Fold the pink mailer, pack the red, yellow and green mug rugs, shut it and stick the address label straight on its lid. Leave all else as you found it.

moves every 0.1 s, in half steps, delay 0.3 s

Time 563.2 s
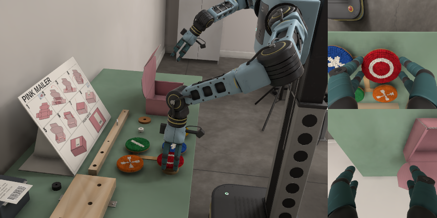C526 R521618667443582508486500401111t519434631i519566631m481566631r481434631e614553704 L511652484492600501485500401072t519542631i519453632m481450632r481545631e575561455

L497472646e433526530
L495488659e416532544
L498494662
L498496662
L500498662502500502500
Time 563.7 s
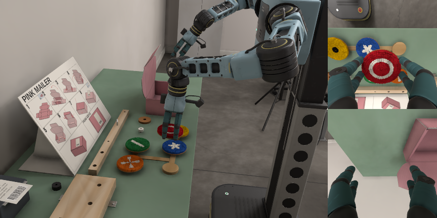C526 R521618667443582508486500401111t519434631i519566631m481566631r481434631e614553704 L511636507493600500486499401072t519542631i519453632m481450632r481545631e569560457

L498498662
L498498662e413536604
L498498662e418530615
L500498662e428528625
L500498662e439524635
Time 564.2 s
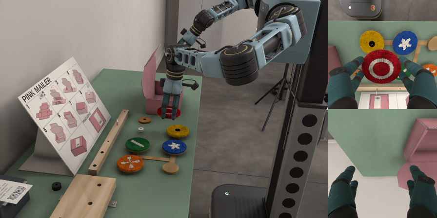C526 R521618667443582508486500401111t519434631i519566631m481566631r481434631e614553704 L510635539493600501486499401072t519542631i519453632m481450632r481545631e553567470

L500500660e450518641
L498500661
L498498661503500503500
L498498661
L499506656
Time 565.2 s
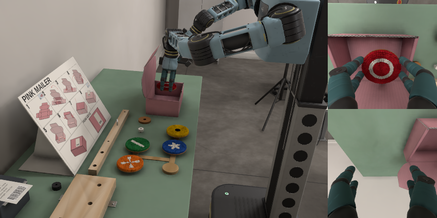C526 R521619668443582508486500401111t519434631i519566631m481566631r481434631e614553704 L509639609493600500486499401072t519542631i519453632m481450632r481545631e538575536

L499592494
L501570494
L501542494
L501520494500500502500
hold
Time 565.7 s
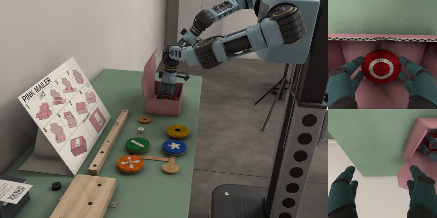C526 R521618667443582508486500401111t519434631i519566631m481566631r481434631e614553704 L509659612492600501486500401072t519542631i519453632m481450632r481545631e545582545

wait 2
Li501524498m501524499r501475498
hold
L501500496i501524498m501524499r501475498
L501500494i501523498m501524499r501475498
Li501523498m501524499r501475498
Li501523498m501524499r501475498
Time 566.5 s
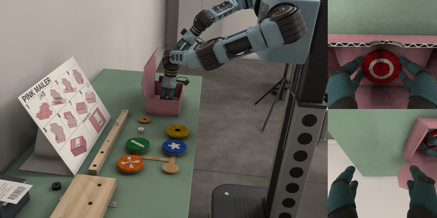C526 R521618667443582508486500401111t519434631i519566631m481566631r481435631e614553704 L509661612491600501486500401072t519542631i519453632m481450632r481545631e546583545

Li501523498m501524499r501475498
Li501523499m501524500r501475498
Li501523499m501524500r501475498
Lt499490500i501518500m501518501r501481500
Lt500497500i500506500m500506500r500494500
L502498498t500501500i500499500m500499500r500501500
L502496498t500503500i500497500m500497500r500503500
L502490498t500505500i500495500m500495500r500505500
L502460498t500521500i500483500m500485500r500517500e483480488
L502426498t499521499i500482499r500519499
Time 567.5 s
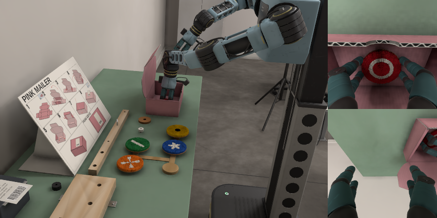C526 R521618667443582508486500401111t519434631i519566631m481566631r481434631e614553704 L509661611491600501486500401074t519543631i519452631m481449631r481546631e546583544

L502400498t499515499i500489499m500490499r500513499
L504392491m500499499r500505499
L508402465i500501500
L513422433
L517452396
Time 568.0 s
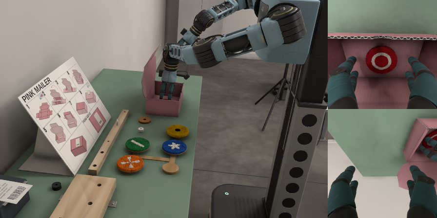C526 R521618667443582508486500401111t519434631i519566631m481566631r481434631e614553704 L509649611491600501486500401112t519564631i519435631m481434631r481565631e540578539

L521476370e486494366
L525492357499500496500
L526498353
L528502352
L528502352
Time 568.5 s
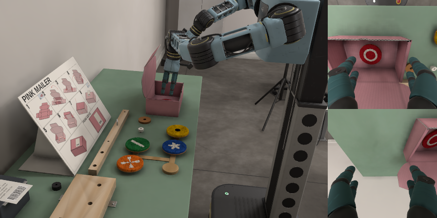C526 R521618667443582508486500401111t519434631i519566631m481566631r481434631e614553704 L511637596490600502486500401112t518565631i519436631m481436631r481564631e536575521

L528502352
L526504354
L524514361497500497500
L521530376e559478407
L517556414
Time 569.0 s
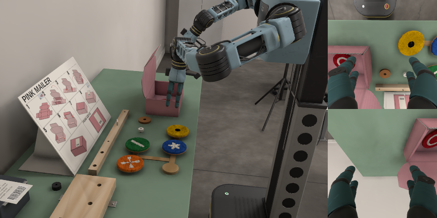C526 R521618667443582508486500401111t519434631i519566631m481566631r481434631e614553704 L516637566491600502486501401112t518565631i519436631m481436631r481564631e541574491

L511574450
L506560480
L503534493
hold
hold
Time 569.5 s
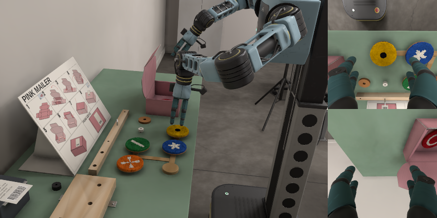C526 R521618667443582508486500401111t519434631i519566631m481566631r481434631e614553704 L519647543493600501486500401112t518565631i519436631m481436631r481565631e552573474

hold
hold
hold
L502498500
L502498502
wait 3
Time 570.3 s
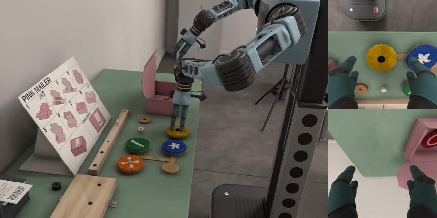C526 R521618667443582508486500401111t519434631i519566631m481566631r481434631e614553704 L520649542493600501486500401112t518565631i519436631m481436631r481565631e552573474

L502522500t500494500i500506500m500505500r500494500
L502544502
L504558501t500494500m500505500
L502554500t500494500i500505500m500505500r500495500
L502536498t500494500i500505500m500505500r500495500
